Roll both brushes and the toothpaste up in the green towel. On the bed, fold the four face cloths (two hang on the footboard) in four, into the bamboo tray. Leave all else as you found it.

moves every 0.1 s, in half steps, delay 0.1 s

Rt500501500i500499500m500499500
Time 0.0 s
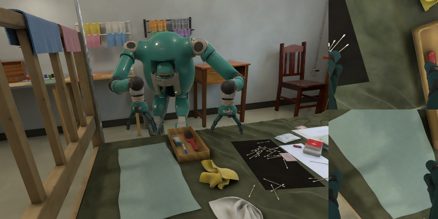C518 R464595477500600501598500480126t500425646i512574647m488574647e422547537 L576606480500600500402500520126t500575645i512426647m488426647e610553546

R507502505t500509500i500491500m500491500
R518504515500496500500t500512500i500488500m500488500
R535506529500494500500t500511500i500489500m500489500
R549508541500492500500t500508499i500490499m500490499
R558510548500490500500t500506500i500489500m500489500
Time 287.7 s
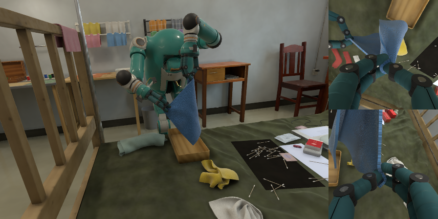C518 R498558447577557472505450414000t500492646i512504647m488504647e452549535 L526529466493597479589516542000t500505645i512500645m488498647e570491538

R460484500492502513500 L478502501491534493500
R459482498492502513500 L476502501491534493500
R462484500492502513500 L476502501491534493500
R462482500492504513500 L478502503489534494500
R462482500492504515500 L478502501489534496500
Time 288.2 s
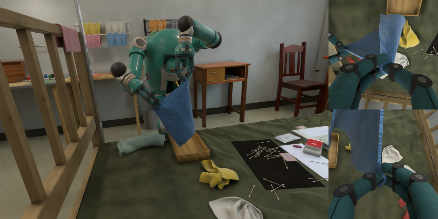C518 R487554447569564465510445417000t500493646i512504647m488504647e445549535 L520530466491596473599512510000t500505645i512500645m488498647e570491538

R462480500492504515500 L478502501491534495500
R464480499492502513500 L476502501491534493500
R463482497492502513500 L478504501491534493500
R463482497492502515500 L478504499491534493500
R463482497492504515500e486492498 L478504499489534494500
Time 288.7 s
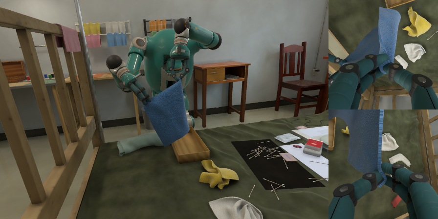C518 R477549447559569458515440421000t500493646i512504647m488504647e439547535 L513531466487594468597506478000t500505645i512500645m488498647e570493539

R463482497492504513500 L478502499489534494500
R463482495492504513500 L478504499488530490500
R463482493492502513500 L475506498487528484500
R464484491492502513500 L475506496485526480500
R464484489492504515500 L477506493485524478500
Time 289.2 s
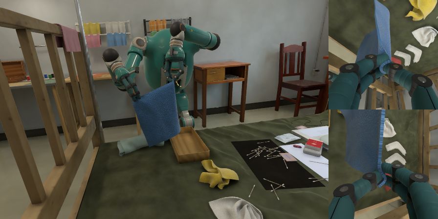C518 R467544445548573451521436426000t500493646i512503647m488504647e434545534 L507532466486592463586493450000t500505645i512500645m488498647e568493539

R466484489492504515500 L477508493485524478500
R464482487492502513500 L476508491483524480500
R466482487492502513500 L474510490483524480500
R465484485492504513500 L476510489485524478500
R468486487492504513500 L478510489485522480500
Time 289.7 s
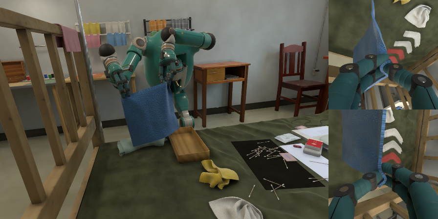C518 R457540442537574444527434430000t500493646i512503647m488504647e429541533 L501534463494587452569469435000t500505645i512500645m488498647e561492539

R472486488494502511500 L480510489486520484500
R480490489495502509500 L487508492490514487500
R485492492497502507500 L491504495493510491500
hold
hold
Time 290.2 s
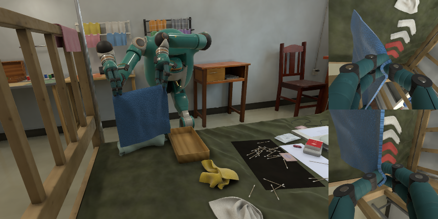C518 R450537438529574440532433433000t500493646i512503647m488504647e426538532 L496537460498582443552452429000t500505645i512500645m488498647e556493540

hold
L502500500
hold
hold
hold
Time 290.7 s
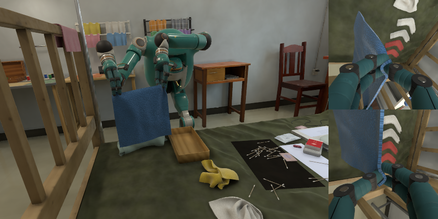C518 R450537438529574440532433433000t500493646i512503647m488504647e426538532 L496537460498582443552452429000t500505645i512500645m488498647e556493540

hold
hold
hold
hold
hold
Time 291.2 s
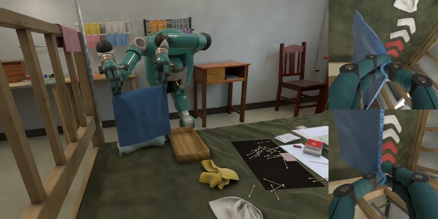C518 R450537438529574440532433433000t500493646i512503647m488504647e426538532 L496537460498582443552452429000t500505645i512500645m488498647e556493540

hold
hold
hold
hold
hold
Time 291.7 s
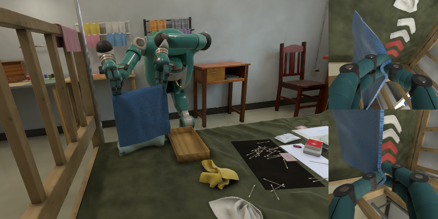C518 R450537438529574440532433433000t500493646i512503647m488504647e426538532 L496537460498582443552452429000t500505645i512500645m488498647e556493540

hold
hold
hold
hold
hold
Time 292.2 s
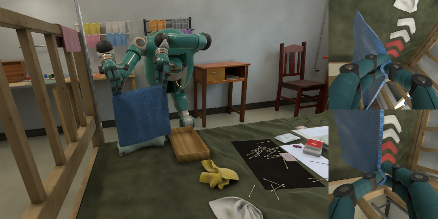C518 R450537438529574440532433433000t500493646i512503647m488504647e426538532 L496537460498582443552452429000t500505645i512500645m488498647e556493540

hold
hold
hold
R500504498 L500504500
R500514498e496512501 L500514500e502514498
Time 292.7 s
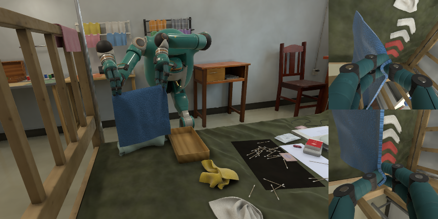C518 R450537438529574440532433433000t500493646i512503647m488504647e426539532 L496537460498582443552452429000t500505645i512500645m488498647e556493540

R498526500e490522501 L500526502502500500500e501534496
R498536500e484532500 L502536502e503550495
R498542500e484538500 L502544500e503558493
R500552500e484544504 L502554500e505564493
R500550498e486542502 L500550500e503558495
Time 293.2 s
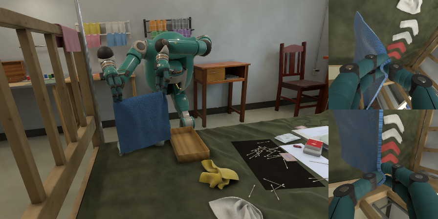C518 R450546439529575440532434432000t500493646i512503647m488504647e423548533 L496546460498583444552453429000t500505645i512500645m488498647e556506538

R498546498e488540502 L500546500e503554495
R498540500e490538499 L500540500e503550493
R498538500e490536497 L500538500e505548493
R498538500e490538497 L502538500e505548493
R500540498e492538497 L502542500e505550493
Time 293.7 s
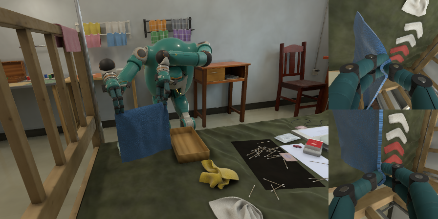C518 R450558438529575440532434432000t500493646i512503647m488504647e420557533 L496557460498583444552453429000t500505645i512500645m488498647e557517537

R500542498e492538497 L502542500e505550493
R500538500e492538497 L502538500e505548493
R498536500e490536497 L500536500e503548493
R498536498e490536497 L500538500e503548492
R498540498e490538497 L500540500e505550491
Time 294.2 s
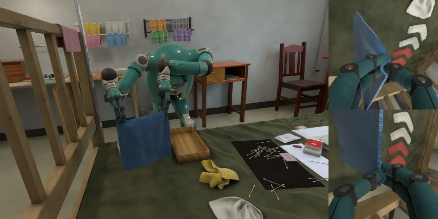C518 R450570438529575440532433433000t500493646i512503647m488504647e417569533 L496570460498583444552453429000t500505645i512500645m488498647e558533535

R498538500e490538497 L502538500e505550491
R498538500e488538498 L502540500e505550491
R498534500e485534496 L500538500e505550491
R498532500e483534494 L500532500e504550489
R498520498498500500500e483528492 L502520500e504542489
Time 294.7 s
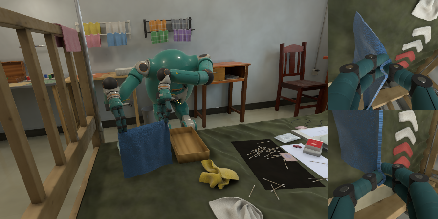C518 R450580438529575440532434432000t500493646i512503647m488504647e414579532 L496580460498583444552453429000t500505645i512501645m488498647e559547532

R500506500e485512494 L502508502e503526493
Re490498499
hold
L500502500
R498502498 L500504500
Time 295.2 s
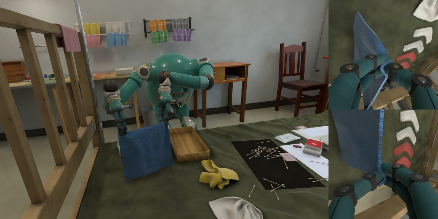C518 R450581439529574439532433433000t500493646i512503647m488504647e412581531 L496581460498582443552453429000t500505645i512501645m488498647e559550532

hold
hold
hold
Re516512498
Re539528492
Re557536488
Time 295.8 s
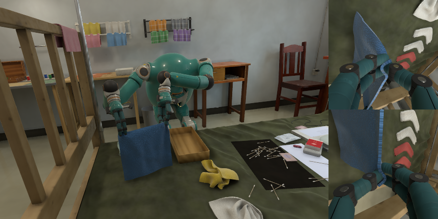C518 R450581438529574439532433433000t500493646i512503647m488504647e416583531 L496581460498582444552453429000t500505645i512501645m488498647e559550532

R500502500e563534487
R500502500e565528486
Re565522486
R500502500e557516488
Re531508493
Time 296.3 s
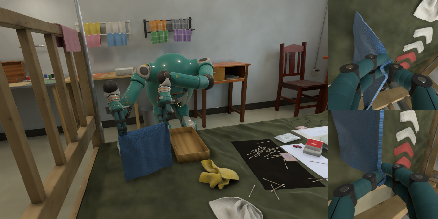C518 R450581438529574439532433433000t500493646i512503647m488504647e430590528 L496581460498583444552453429000t500505645i512501645m488498647e559550532

hold
hold
hold
hold
R497506505 L499508506
R494514511 L496514513
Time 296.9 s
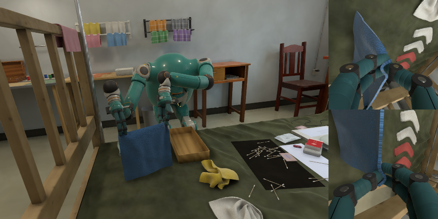C518 R450582439529574439532433433000t500493646i512503647m488504647e434591527 L496582461498583444552453429000t500505645i512501645m488498647e559550532

R491522520 L493524519498502498500
R487528524 L489530524
R486532526 L488534528
R486534528 L486534530
R486534528502500500500 L486534530
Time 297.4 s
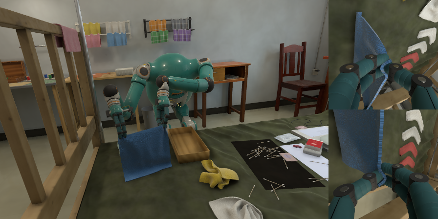C518 R447589445529574439532433433000t500493646i512503647m488504647e431597535 L493589467498582443551452429000t500505645i512501645m488498647e560556533

R486532526 L486534528
R486532526 L488536528502500498500
R486532528500498502500 L488534528
R486532528 L486534530
R486532528502500502500 L486536530502502498500
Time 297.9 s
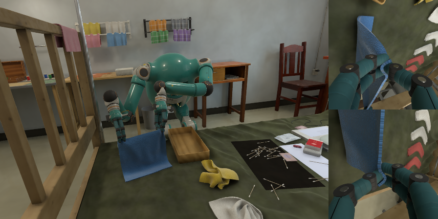C518 R443598452529575440533434433000t500493646i512503647m488504647e429603544 L489598474498582443551452429000t500505645i512501645m488498647e558562535

R486534528e499520535 L488534528
R486532526 L488534528502500498500
R486532526 L486534530
R486532528 L486534530
R486532528 L488536530
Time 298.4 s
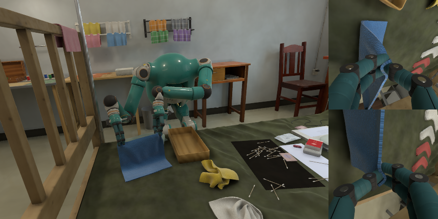C518 R440606460529575441533434432000t500493646i512503647m488504647e428608553 L486606482499583444550451428000t500505645i512501645m488498647e557567537

R486532526502500502500 L488534528502500498500
R486532526 L486534528
R486534526 L486534530502500498500
R486532526 L488534530
R486532526 L488536528
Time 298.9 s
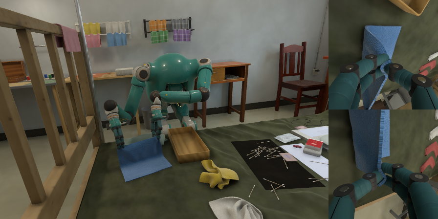C518 R436615467528576442533435431000t500493646i512503647m488504647e427611563 L482615489501583444549451428000t500505645i512501645m488498647e554572540

R488530526 L488532526502500498500
R489526522e504510528 L491528524
R490520516502500502500 L495522519
R494514511 L496516513
L497510508
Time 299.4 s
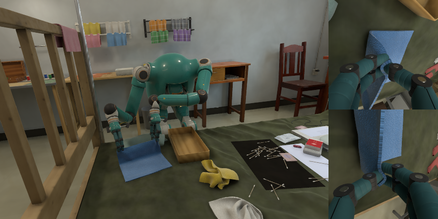C518 R434621472528577442534436431000t500493646i512503647m488504647e428613570 L480621494501583445549451428000t500505645i512501645m488498647e552575542

R498502502
hold
hold
R503496490 L503498493
R505492481504500501500 L508494485502502502500
R511488468509500505500 L514490472504502501500
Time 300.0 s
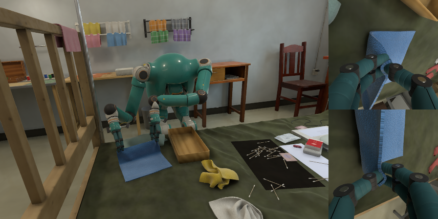C518 R434621472528577443534436430000t500493646i512503647m488504647e428613568 L480621493501583445549451428000t500505645i512501645m488498647e552575542

R516488459511500506500 L517490465505500503500
R516490457511500506500 L519492461505500503500
R516492459513500506500 L519496461505502503500
R516494459513498506500 L517498463505502503500
R516496459513498506500 L517500465505502503500
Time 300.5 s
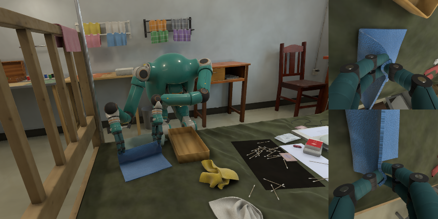C518 R438619462524584452537446424000t500493646i512503647m488504647e427607552 L484619484498585448550456425000t500505645i512501645m488498647e555572540

R515502461515500508500 L517504465505502505500
R515506463515500508500 L517508467507502507500
R517514465518500510500 L519516467509504509500
R515520465518500510500 L517522467507504509500
R515526467518500510500 L518530469507504509500
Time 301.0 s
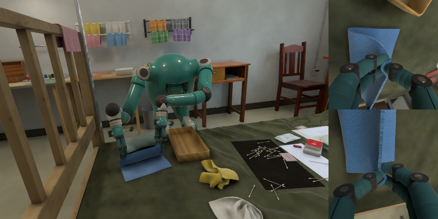C518 R442620453518591463541459418000t500493645i512503647m488504647e429601541 L488620476493588453550462422000t500505645i512501645m488498647e558571539

R514530470518500510500 L516534471507504509500
R512532472518500510500 L516536473507502509500
R511532476513500508500 L513534478507502507500
R508526483509500505500 L510528484505502505500
R504518489507500503500 L507520491503502504500
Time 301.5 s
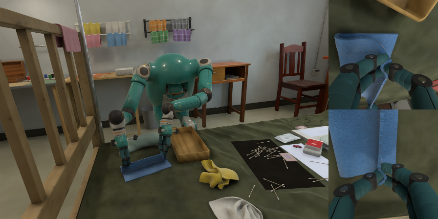C518 R445629446511597478543476413000t500493645i512503647m488504647e435594530 L492628468485590459551472419000t500505645i512501645m488498647e558572539

R503508493 L505512495
L502506500500500502500
hold
L500502500
L502502500
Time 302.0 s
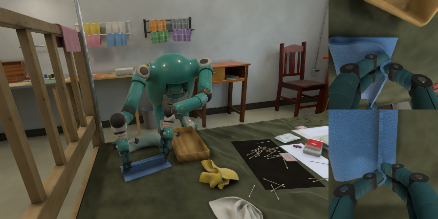C518 R446631444509598481544479412000t500493645i512503647m488504647e436592528 L492631467483590460551473418000t500505645i512501645m488498647e558573540

hold
hold
R500504498502500502500 L502504500
R501508496 L504508497502502502500
R505510491505500503500 L505514493505502503500
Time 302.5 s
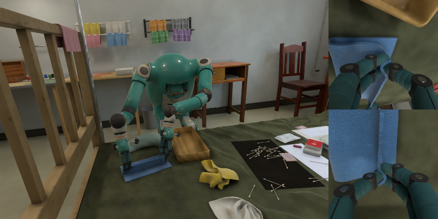C518 R447632444509598482544480412000t500493645i512503647m488504647e437592527 L493632467482590461550474418000t500505645i512501645m488498647e558573540

R507514491507500503500 L509516491505502503500
R506516489507500503500 L509516491505502503500
R506516489507500503500 L509518493503502504500
R506514489507500503500 L509518493503502504500
R505512491505500503500 L507516493
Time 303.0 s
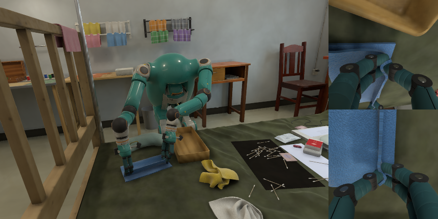C518 R448636441506599489544487411000t500493645i512503647m488504647e440588522 L495636464479591464550478416000t500505645i512501645m488498647e557573540

R503510493503500504500 L505510493502500502500
R501508496502500502500 L505508495502500502500
hold
R500502500
hold
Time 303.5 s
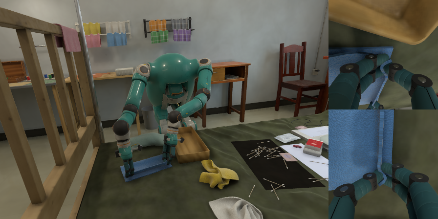C518 R449637440505599490544489411000t500493645i512503647m488504647e442586520 L495637463478591465550480416000t500505645i512501645m488498647e556572540

hold
R500502498t500526484i500481489m500478488 L502502500t500477485i500515491m500521488
Rt500508494i500497496m500496495 L502502498t500494494i500498497m500503495
R501500496t500487500i500516500m500516499 L503502495t500515500i500484500m500483499
R501500496t500479500i500522500m500521499 Lt500523502i500477502m500480500
R501500496t500477501i500524501m500523500 L502500498498500498500t500526503i500470503m500476500
R503500495t500486500i500514500m500514500 L501500496t500515501i500481502m500485500
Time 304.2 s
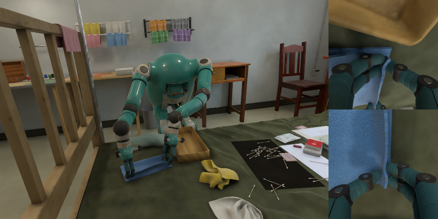C518 R449638440504599490544489411014t500484645i512515646m488515646e442585520 L496637462478591465550480416011t500516644i512489645m488486646e555572540

R503498495t500496500i500505500m500505500 L501500496t500504500m500493500
R503498495 L500500498i500495501
Ri500499500 L500500498498498500500i500496501
R501500496 L501500496t500499500i500496501m500501500
R501500496 L501500496
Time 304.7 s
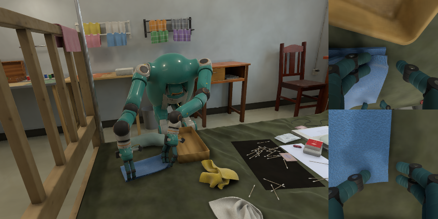C518 R450637439505599490544489411039t500472645i512527646m488527646e443584518 L496637461479591463550478416039t500529646i512473646m488472646e555572540

R501500496 L501500496498500498500
R502500498
hold
Li500500501
Li500501500
R500498500 L500500500
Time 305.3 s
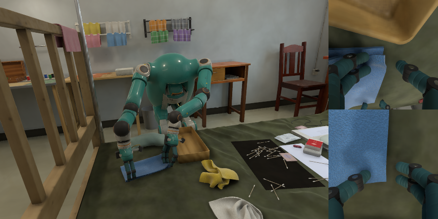C518 R450637438504599490544489411038t500472645i512527646m488527646e444583518 L497637461480591463550477417040t500529646i512470647m488473646e555571540

R500492500 L502494500i500502500
R500484498 L504484499498498500500
R502472498 L506472499496498499500i500502500
R501462496 L508464501493498497500
R501460496 L508462501493498497500
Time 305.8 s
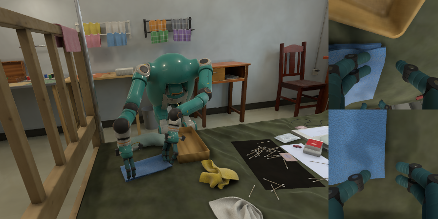C518 R451631437504599490544489411038t500472645i512527646m488527646e443582517 L498631461481590460551474418039t500529646i512472647m488473646e560572539

R502464498 L508466501496498499500
R502476500 L504474501498498498500
R500484500 L502480500498498498500
R500492498
hold
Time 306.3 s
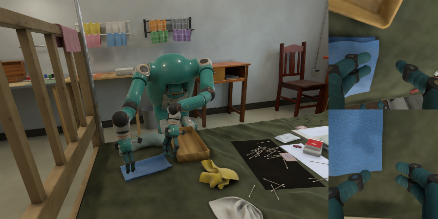C518 R451625437504599490544489411038t500472645i512527646m488527646e443580516 L499625461483589457552471420039t500529646i512473647m488473646e563571538

hold
L500500500
R500500502500502500500t500495500i500505500m500505500 L502498500t500503500i500497500m500497500
R503498504502508500500t500487500i500513500m500513500 L508490503500502502500
R505496507502514500500t500484500i500516500m500516500 L515480504501504504500m500497500
R508494513504524501500 L525468506501506506500
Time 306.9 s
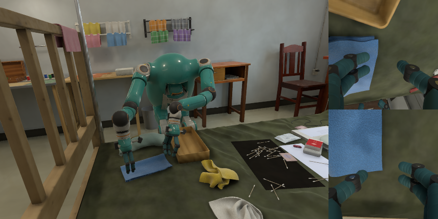C518 R451625438504599491539490408059t500461645i512537647m488537647e443580516 L501623461481588457551472419044t500531646i512470647m488470646e566571538

R509494517506532501500 L534458509501506506500
R511494517506536501500 L542456510499508508500e564494497
R511496517504536501500 L544456508499508508500
R513498518504536501500 L548458507501508508500
R513498518506536499500e521512505 L548460509501508508500
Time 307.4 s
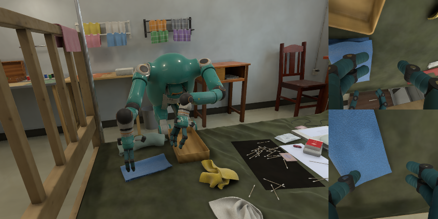C518 R454623442501600495508495400071t500455645i512544646m488543646e447583517 L512611464473587459547475416045t500531646i512470647m488470646e583570538

R511498517506534499500 L550462509501508508500
R513498516506534501500 L552464509501508508500
R513500518506536501500 L554466508501506508500
R513500518504536501500 L556470508499506506500
R511502519502536500500 L558472510499506504500
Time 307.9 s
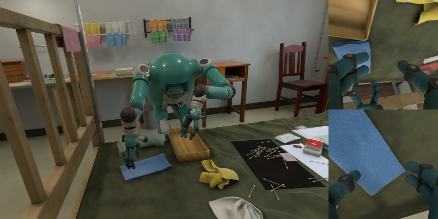C518 R457623447500600499474499403071t500455645i512544646m488544646e452586519 L526602466464585461543478413045t500531646i512470647m488470646e598569541

R513502516500536500500 L560472509496506503500
R513504518500536500500 L564474509496506501500
R513504518500534500500 L566476509496506501500
R513508516502534500500e508514513 L570474508494506501500
R513508516500536500500e483510511 L574476507494506501500
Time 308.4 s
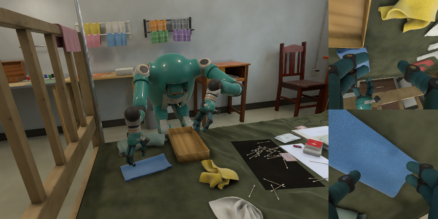C518 R460624452500600499447499415071t500455645i512544646m488544646e455590522 L541595469461583460539475411045t500531646i512470647m488470646e610567546

R513510516500536500500e471510512 L576478507496506501500
R513510518500536500500e475512512 L578478507496504503500
R515512518500536500500e486512512 L582482508496504503500
R513512516500534500500e492512511 L584484508496506501500
R510512515500532500500e497512510 L578486507496506501500
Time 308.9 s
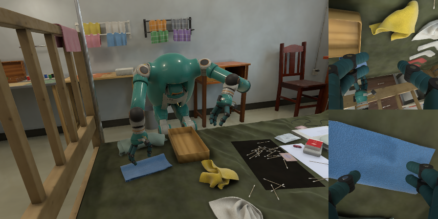C518 R464627456499600500422499438071t500455645i512544646m488544646e450593525 L563589471458580458535472411045t500531646i512470647m488470646e624564556

R510512515500530500500e499512510 L572488506496504501500
R510510511500522498500e501508508 L555492504496502501500
R507506507500514498500e503506506 L537494503498502500500
L518498499
R500502502500502500500 L506500499
